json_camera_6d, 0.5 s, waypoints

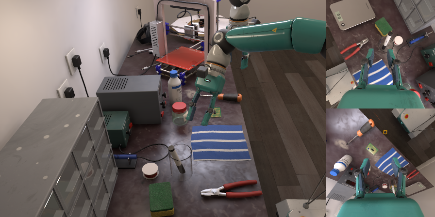R 264 -167 1010, 9 82 56, 63 39 -67, 58. L 100 29 808, -32 95 3, -84 -30 46, 35. Camera 680, -9 -82 -56
{"right": {"position": [0.264, -0.167, 1.010], "rotation": [0.771, -0.416, 0.483, 0.631, 0.389, -0.671], "gripper": 0.058}, "left": {"position": [0.100, 0.029, 0.808], "rotation": [-0.443, -0.121, -0.888, -0.837, -0.298, 0.458], "gripper": 0.035}}

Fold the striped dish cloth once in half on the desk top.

{"right": {"position": [0.265, -0.102, 1.006], "rotation": [0.439, -0.536, 0.721, 0.894, 0.184, -0.408], "gripper": 0.040}, "left": {"position": [0.150, 0.036, 0.823], "rotation": [-0.285, 0.277, -0.918, -0.956, -0.150, 0.252], "gripper": 0.030}}
